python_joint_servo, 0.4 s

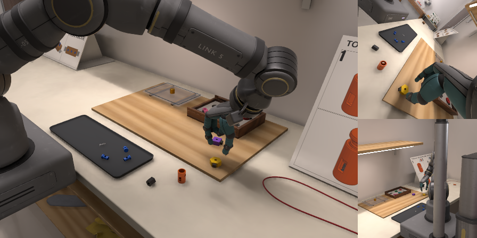R joints 54 52 8 64 22 88 -134, 403 -291 818, 1 0 -100, 17 99 0, 20, tips 13 16 104, 13 62 106, 5 37 62. Torso joints 457. Base. Camera -45 -607 1165, 64 61 -47, 70 -72 1
arm.servo_j([0.944, 0.907, 0.133, 1.125, 0.392, 1.536, -2.343])
arm.gripper.move(0.020)
arm.move_thumb(0.013, 0.016, 0.104)
arm.move_index(0.013, 0.062, 0.106)
arm.move_middle(0.005, 0.037, 0.062)
torso.move(0.457)
base.move(0.000, 0.000, 0.000)

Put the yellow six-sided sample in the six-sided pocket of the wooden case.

arm.servo_j([0.942, 0.919, 0.131, 1.117, 0.382, 1.544, -2.353])
arm.gripper.move(0.021)
arm.move_thumb(0.012, 0.017, 0.105)
arm.move_middle(0.005, 0.036, 0.061)
base.move(0.000, 0.000, -0.001)
